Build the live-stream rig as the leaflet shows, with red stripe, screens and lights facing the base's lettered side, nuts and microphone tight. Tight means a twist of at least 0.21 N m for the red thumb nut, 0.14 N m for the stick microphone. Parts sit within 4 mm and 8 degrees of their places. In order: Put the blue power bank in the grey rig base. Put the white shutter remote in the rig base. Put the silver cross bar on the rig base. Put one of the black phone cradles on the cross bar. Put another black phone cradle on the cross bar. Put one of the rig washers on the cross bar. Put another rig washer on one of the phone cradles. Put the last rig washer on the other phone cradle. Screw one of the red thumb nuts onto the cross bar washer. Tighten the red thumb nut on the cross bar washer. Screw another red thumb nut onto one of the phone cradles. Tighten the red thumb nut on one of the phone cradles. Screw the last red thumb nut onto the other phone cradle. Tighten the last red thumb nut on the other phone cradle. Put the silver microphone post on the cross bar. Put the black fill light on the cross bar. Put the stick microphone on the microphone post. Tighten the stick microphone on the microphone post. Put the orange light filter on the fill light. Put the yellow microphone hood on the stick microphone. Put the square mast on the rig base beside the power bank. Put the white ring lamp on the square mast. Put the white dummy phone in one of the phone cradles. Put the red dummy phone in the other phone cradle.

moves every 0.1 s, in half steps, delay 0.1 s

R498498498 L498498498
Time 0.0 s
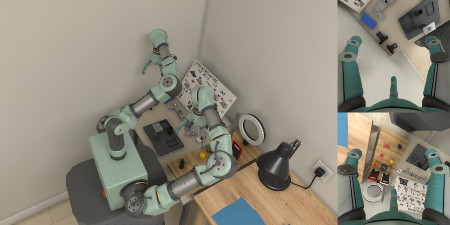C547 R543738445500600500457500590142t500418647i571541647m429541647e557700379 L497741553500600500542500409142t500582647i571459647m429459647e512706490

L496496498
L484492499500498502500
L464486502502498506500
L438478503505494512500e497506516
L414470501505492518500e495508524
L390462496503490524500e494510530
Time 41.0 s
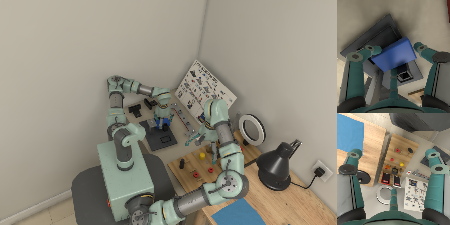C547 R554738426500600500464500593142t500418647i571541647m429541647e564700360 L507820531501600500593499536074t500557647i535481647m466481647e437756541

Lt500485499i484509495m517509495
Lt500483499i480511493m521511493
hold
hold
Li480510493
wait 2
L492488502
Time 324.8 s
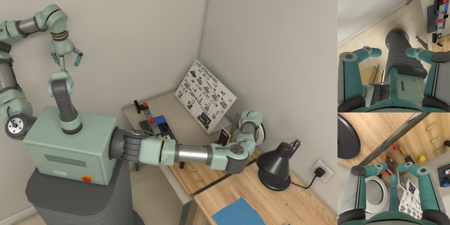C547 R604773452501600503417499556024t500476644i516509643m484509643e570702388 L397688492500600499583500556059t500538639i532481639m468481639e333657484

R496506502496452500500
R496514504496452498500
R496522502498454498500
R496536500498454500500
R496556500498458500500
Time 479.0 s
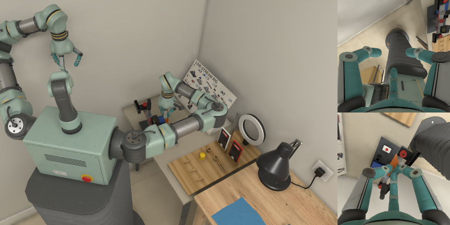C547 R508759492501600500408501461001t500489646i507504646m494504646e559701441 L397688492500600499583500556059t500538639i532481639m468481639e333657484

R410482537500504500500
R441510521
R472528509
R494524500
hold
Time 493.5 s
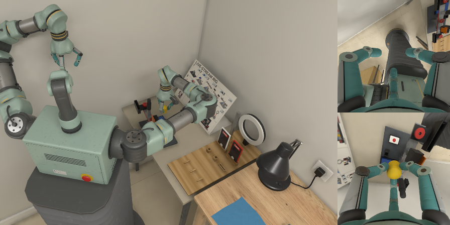C547 R506765512500600500402500483028t500479646i519511646m480512646e550701454 L397688492500600499583500556059t500538639i532481639m468481639e333657484

R403422561500476500500
R413440555500478500500
R426466544500482500500
R453498527502488500500
R477522511
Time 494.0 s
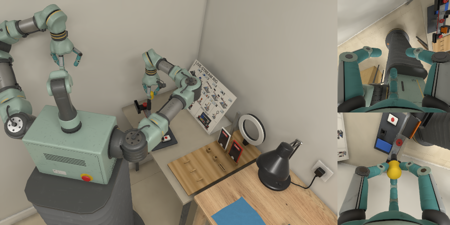C547 R487752524501600499406500467028t500479646i519511646m480512646e534693469 L397688492500600499583500556059t500538639i532481639m468481639e333657484

R496524502
hold
hold
hold
hold
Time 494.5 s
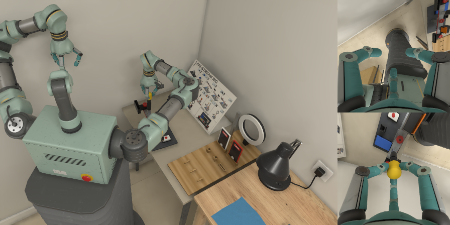C547 R486756525501600500406501466028t500479646i519511646m480512646e532695471 L397688492500600499583500556059t500538639i532481639m468481639e333657484

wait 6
R502498496
Rt500508497i490493495m511495496
hold
R500498496
hold
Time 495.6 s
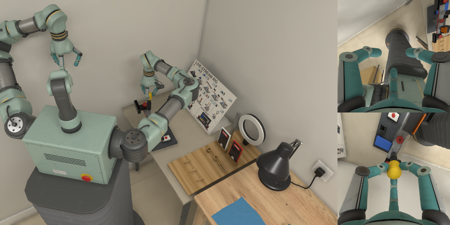C547 R486756525501600500406501466028t500479646i520511646m480512646e532695471 L397688492500600499583500556059t500538639i532481639m468481639e333657484

hold
R500504498498500500500
R502510500496500500500
R502514500494500498500
R502514500
R500510500
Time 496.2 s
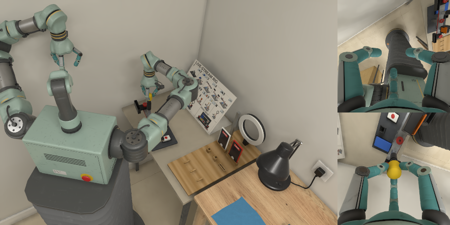C547 R486758525501600498406500466028t500479646i520511646m480512646e531695471 L397688492500600499583500556059t500538639i532481639m468481639e333657484

R500508498498500500500
R500508498
R500508496
hold
hold
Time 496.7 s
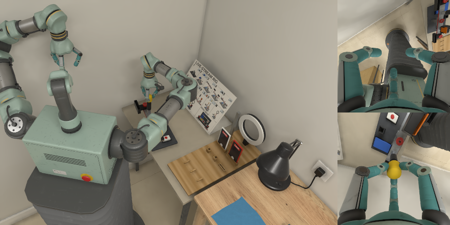C547 R487760525501600496406500466028t500479646i520511646m480512646e530697472 L397688492500600499583500556059t500538639i532481639m468481639e333657484

hold
R500510498
R500520498
R500528496
R500526496
hold
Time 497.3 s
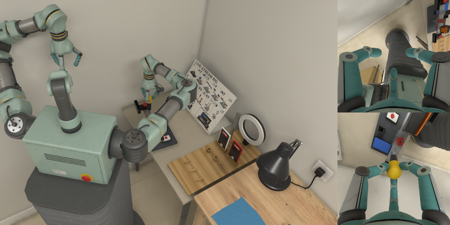C547 R486764525501600497406500466028t500479646i520511646m480512646e530699472 L397688492500600499583500556059t500538639i532481639m468481639e333657484

R502506498t500506498i492495497m508496497
Rt500502499i497498499m503499499
Rt500499500i501500500m499500500
Rt500498500i502501500m498501500
Rt500497500i503502500m497502500
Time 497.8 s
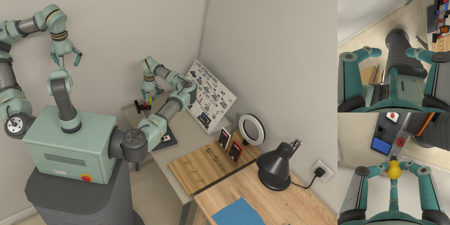C547 R487766525501600497406500466030t500478646i521511647m480512646e530700472 L397688492500600499583500556059t500538639i532481639m468481639e333657484

Rt500496500i503502500m496502500
Rt500494500i504503500m495503500
Rt500495500m497501500
Rm498501500
hold
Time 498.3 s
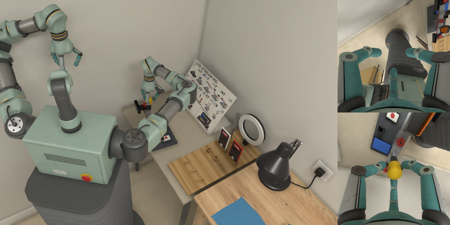C547 R487766525501600496406500466042t500471647i525514647m475515646e530700472 L397688492500600499583500556059t500538639i532481639m468481639e333657484

Rt500499500
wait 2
R500474498 L500466498
R500450496t500504500i496498500m503498500 L500434496
R500430496t500505500 L502408496e516426455
R500424494t500505500i496498500m504498500 L500406494e519422449
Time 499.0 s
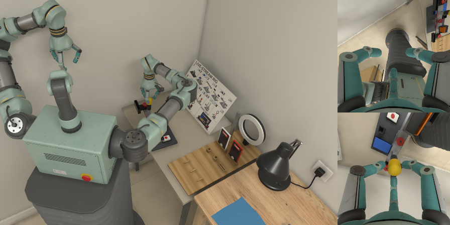C547 R487761526501600497406500466041t500472647i524514647m475515646e530698472 L397682492500600499583500556059t500538639i532481639m468481639e334653482

R500424496t500503500i497498500m504498500 L500420496e518434455
R500426498t500505498i493496497m506496498 L500438496e516450463
R500438498t500501500i499499500m502499500 L500464498e513470477
R498452500t500504499i495497498m504497498
R500472498t500498501i502501501m498501501 L500494498
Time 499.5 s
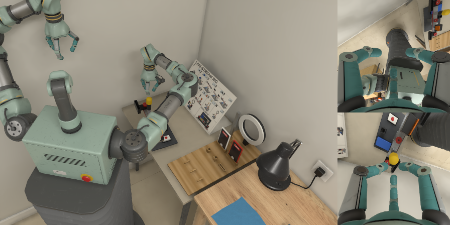C547 R487747525501600497406500466029t500477646i519511646m480511646e530689472 L397668491500600499583500556059t500538639i532481639m468481639e337640473

R500484498t500499501
R500494496t500498501
hold
hold
hold
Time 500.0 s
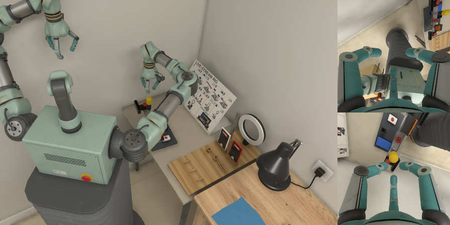C547 R487744525501600497406500466031t500476647i520511646m479512646e530687471 L397668492500600499583500556059t500538639i532481639m468481639e337640472

hold
L498500498
hold
L498500496
hold
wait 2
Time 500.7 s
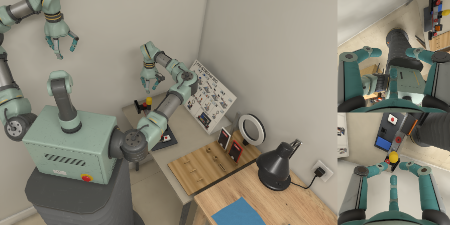C547 R487744525501600497406500466031t500476647i520512646m479512646e530687471 L397668492500600499583500556059t500538639i532481639m468481639e336640472

hold
B506494500
B515483500
B526470499
B533462499
B537457499
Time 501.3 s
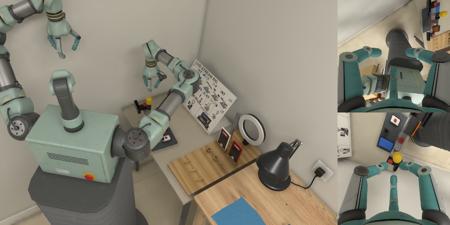C547 R491743529502600497406501465031t500476647i520512646m479512646e537687476 L401668494501600500583499556059t500538639i532481639m468481639e344640477

B537458499
B532463498
B523474499
B512486500
hold
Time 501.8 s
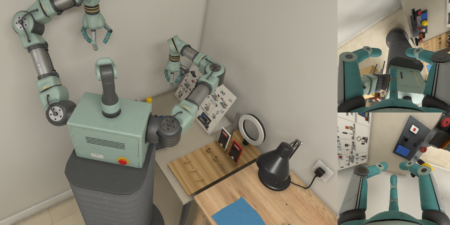C547 R519746545500600496406499466031t500476647i520512646m479512646e560687489 L430669512499600499583502555059t500538639i532481639m468481639e366640491

hold
hold
hold
hold
hold
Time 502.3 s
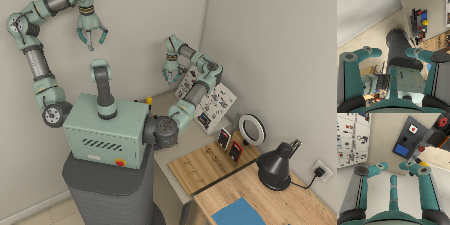C547 R516744543502600497406500466031t500476647i520512646m479512646e560687490 L425668509501600500583500555059t500538639i532481639m468481639e367640491

hold
hold
hold
hold
hold
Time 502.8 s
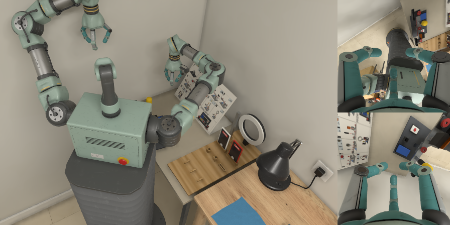C547 R518745544501600497406500466031t500476647i520512646m479512646e561687490 L428668511500600499583501555059t500538639i532481639m468481639e367640492

hold
R537500484500498500500 L504498500
R572502468500496500500
R608500450502494500500
R621500442502494502500
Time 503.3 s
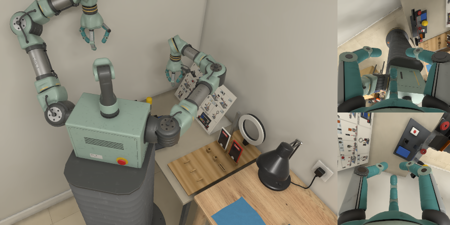C547 R522745542501600497406500465031t500476647i520512646m479512646e564687487 L427668511500600499583500555059t500538639i532481639m468481639e367640492

R627500439502492502500
R629502441
R627502443500492500500
R627502443500492500500 L498500500
R627502443500492500500
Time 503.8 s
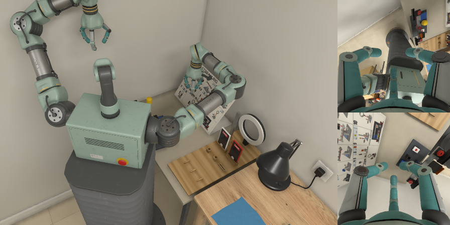C547 R549745530500600498408499461031t500476647i520512646m479512646e582687469 L428668510500600499583500555059t500538639i532481639m468481639e367640491

R627502441502492500500
R627502441502492500500
R627500441
R627502441500494500500
R625500441500494500500
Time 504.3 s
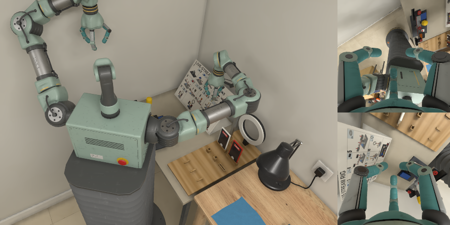C547 R576746519500600499411499455031t500476647i520512646m479512646e593689450 L428668510500600499583500555059t500538639i532481639m468481639e367640491

R625502443502492500500
R621504445502492498500
R608514450502494498500
R586526459500494498500
R553536473
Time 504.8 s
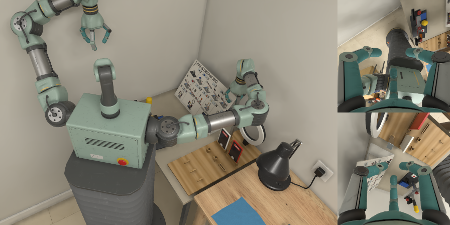C547 R603748507499600500413500451031t500476647i520512646m479512646e598691436 L428668510500600499583501555059t500538639i532481639m468481639e367640492

R523538487
R504528496
hold
hold
hold
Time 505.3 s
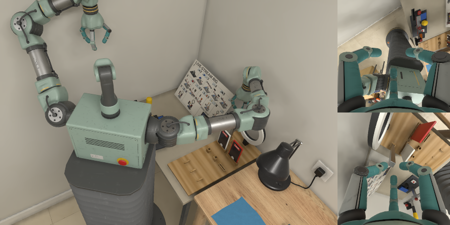C547 R610755504500600500414500449031t500476647i520512646m479512646e599694434 L428668510500600499583501555059t500538639i532481639m468481639e367640492

hold
hold
hold
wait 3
R496494498
R496494500
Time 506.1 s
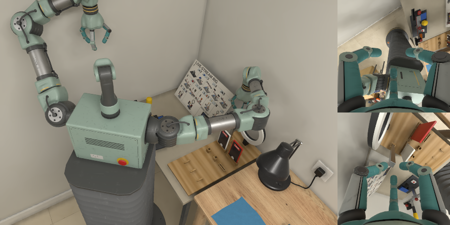C547 R610755504500600500414500449031t500476647i520512646m479512646e599694434 L428668510500600499583501555059t500538639i532481639m468481639e367640492

hold
hold
hold
R496514500
R496530500
R496542500
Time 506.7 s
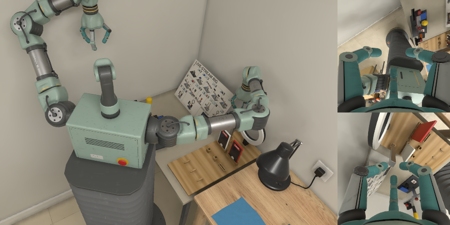C547 R610755504500600500414500449031t500476647i520512646m479512646e599694434 L428668510500600499583501555059t500538639i532481639m468481639e367640492

R496542500
R496542500
R496542498502500500500
R498540496
R498534496
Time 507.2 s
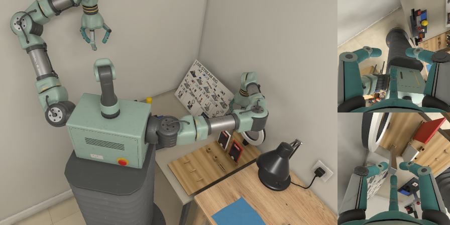C547 R610765505500600500414500449031t500476647i520512646m479512646e599698435 L428668510500600499583501555059t500538639i532481639m468481639e367640492

R498520498
R496508498
hold
hold
hold
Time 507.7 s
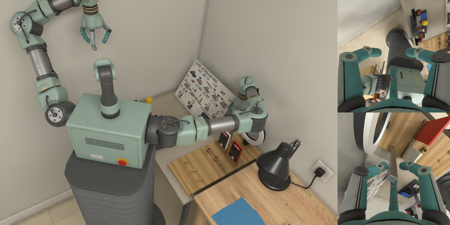C547 R610770505500600500414500449031t500476647i520512646m479512646e599700435 L428668510500600499583501555059t500538639i532481639m468481639e367640492

Rt500504500i497498500m503498500
Rt500505500m504498500
Rt500505500i496498500
Rt500505500i496498500m504498500
Rt500505500i496498500m504498500
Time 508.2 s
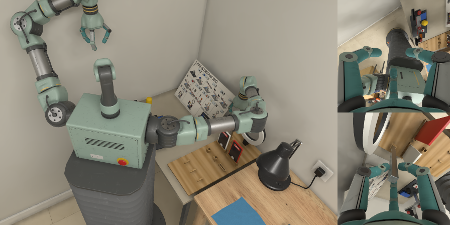C547 R610770505500600500414500449023t500481647i517510646m482510646e599700435 L428668510500600499583501555059t500538639i532481639m468481639e367640492

R498496498t500505500i496498500m504498500
Rt500505500i496498500m504498500
Rt500502499i498498499m502498499
Rt500506496i492495495m508495495
Rt500510494i486492492m514492492
Rt500511494i485493491m515492491
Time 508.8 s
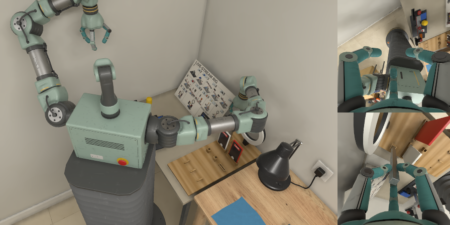C547 R610770505500600500414500449014t500487646i514507646m486508646e599700435 L428668510500600499583501555059t500538639i532481639m468481639e367640492

Ri486493492m514493492
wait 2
R498480498
R498462498
R498446498
R496438498
R492424498e496466506
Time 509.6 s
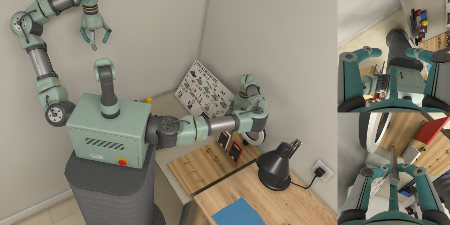C547 R610766505500600500414500449013t500487645i513507646m486507646e599698435 L428668510500600499583501555059t500538639i532481639m468481639e367640492

R482416501e496464506
R444430507500502500500
R405454513500504500500t500509496i486495493
R375476519498504500500
R365488521498504500500
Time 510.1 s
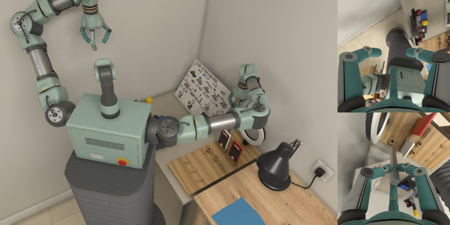C547 R603752506500600501413500450013t500488645i513507646m486507646e599692435 L428668510500600499583501555059t500538639i532481639m468481639e367640491

R361490521500504500500
R361492521500506500500
R361492521i486494492m515494492
R363492521500504502500
R363490521500504502500
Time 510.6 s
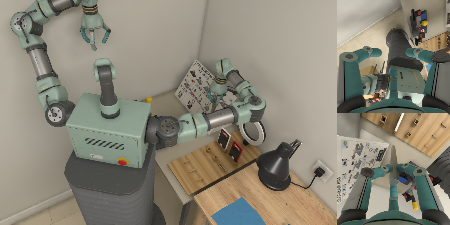C547 R574750511501600500412501453013t500488646i513507646m486508646e596692444 L428668510500600499583501555059t500538639i532481639m468481639e367640492

R363490519500506502500e464490578
R361490519
R361490521500504500500
R361490521500504500500
R363492521500506500500
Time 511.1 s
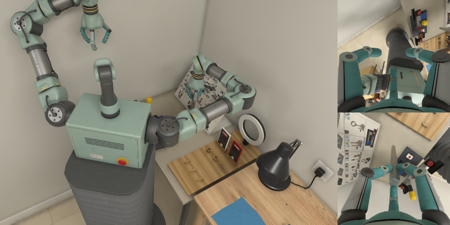C547 R545749516500600500410500456012t500488646i513507646m486508646e588690460 L428668510500600499583501555059t500538639i532481639m468481639e367640492

R363492521i485495492m515494492
R369494519500504502500
R387506516500504502500
R412522511
R446534507
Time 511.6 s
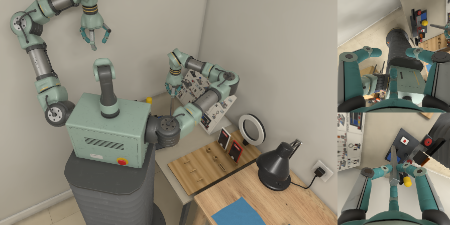C547 R517748521500600500409500459012t500488646i513507646m486508646e574690479 L428668510500600499583500555059t500538639i532481639m468481639e367640492

R476538501
R494526498
hold
hold
R500498498502500500500
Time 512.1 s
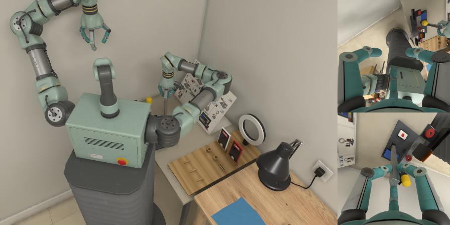C547 R510755522500600500408500460012t500488646i513507646m486508646e569694484 L428668510500600499583500555059t500538639i532481639m468481639e367640492

hold
hold
hold
hold
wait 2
Rt500508496i484495492m516495492
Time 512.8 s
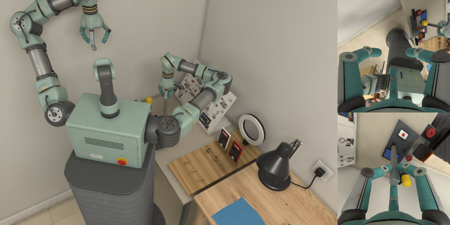C547 R510755522500600500408500460012t500488646i513507646m486508646e569695484 L428668510500600499583500555059t500538639i532481639m468481639e367640492

R502498496
R504498496
hold
hold
hold
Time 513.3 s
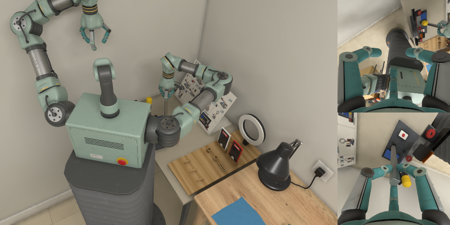C547 R511755522500600501408500460013t500488646i513508646m486508646e570695483 L428668510500600499583500555059t500538639i532481639m468481639e367640492

R508502496498498502500
R514508495498496506500
R514510495498496506500
R510510495
R504514496
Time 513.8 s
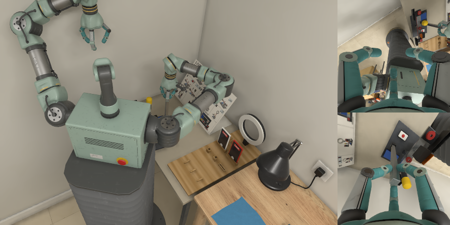C547 R513757522497600500409497458013t500488646i513508646m486508646e572696482 L428668510500600499583500555059t500538639i532481639m468481639e367640492

R500520496t500507497i483495491
R498516496
hold
hold
R500498498
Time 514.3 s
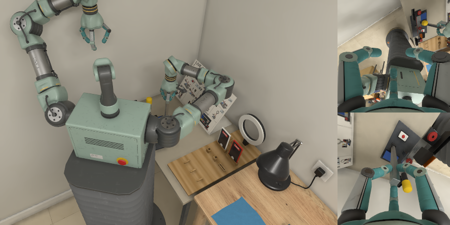C547 R513760522497600499409497458013t500488646i513508646m486508646e572698481 L428668510500600499583500555059t500538639i532481639m468481639e367640492

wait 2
R500510498
R500524498
R500536498
R500538498
R498536496
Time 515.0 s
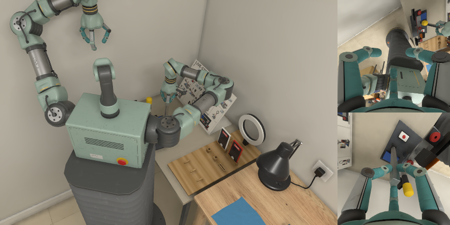C547 R513764522497600499409497458013t500488646i513508646m486508646e572700482 L428668510500600499583500555059t500538639i532481639m468481639e367640492

R498530496
R500518496
R500508498t500505498i487496494m512496494
Rt500502499i496499498m504499498
R500498498t500499500i501500500m499500500
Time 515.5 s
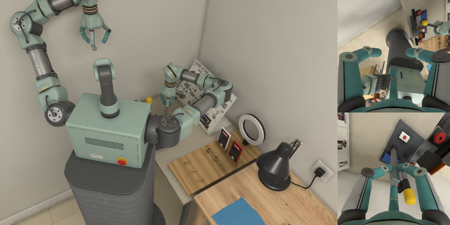C547 R513770522497600499409497458013t500488646i513508646m486508646e572704482 L428668510500600499583500555059t500538639i532481639m468481639e367640492

Rt500498500i502501500m499501500
Rt500497500i502501500m498501500
Rt500496500i503502500m497502500
Rt500492500i505503500m495503500
Ri504502500
Rm498501500
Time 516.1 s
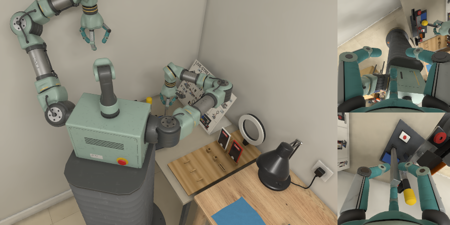C547 R513770522497600499409497458026t500480646i518511646m481511646e572704482 L428668510500600499583500555059t500538639i532481639m468481639e367640492

hold
hold
Rt500499501
hold
hold
hold
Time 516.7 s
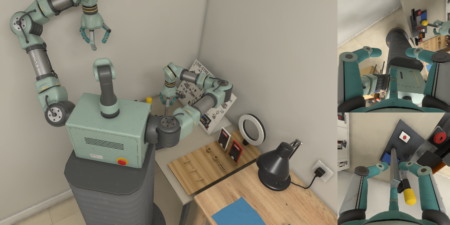C547 R513770522497600499409497458030t500477647i520511646m480512646e572704482 L428668510500600499583500555059t500538639i532481639m468481639e367640492

R500470498
R500444498
R502420498
R510420493t500496500i504502501m496502501
R545436488t500491500i508505501m493504501
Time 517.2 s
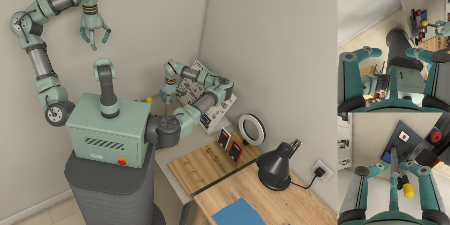C547 R513763522497600500409497458030t500477647i520511646m480512646e572700481 L428668510500600499583500555059t500538639i532481639m468481639e367640492

R587460481500498500500i507504500
R619480476
R633490473500496498500
R637494473500496498500
R635496471
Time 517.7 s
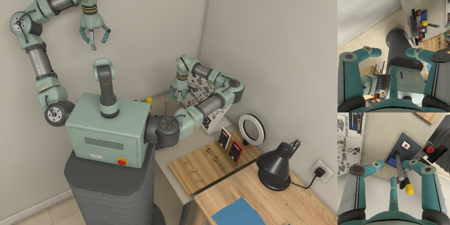C547 R530754519497600500410497457047t500468647i527515646m473516647e583694470 L428668510500600499583500555059t500538639i532481639m468481639e367640492

R633496473500498498500
R631496473500496498500e542494420
R633496473e534494426
R633496473500496498500e528492430
R633496473
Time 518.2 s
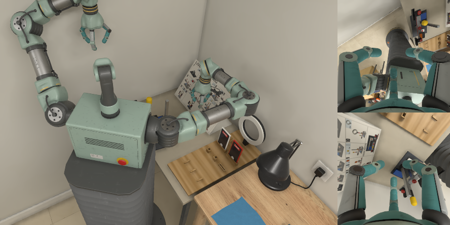C547 R559754513498600499411498455047t500468647i527516646m473516647e593693451 L428668510500600499583500555059t500538639i532481639m468481639e367640492

R633496473
R633494473502496498500
R633494473
R633494473500496498500
R633494473500498498500
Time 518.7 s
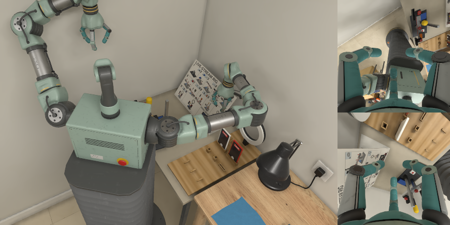C547 R588754508498600500412498453047t500468647i527516646m473516647e598694437 L428668510500600499583501555059t500538639i532481639m468481639e367640491

R631496471500496498500
R631496471
R631496473500496496500
R629496473
R611510476
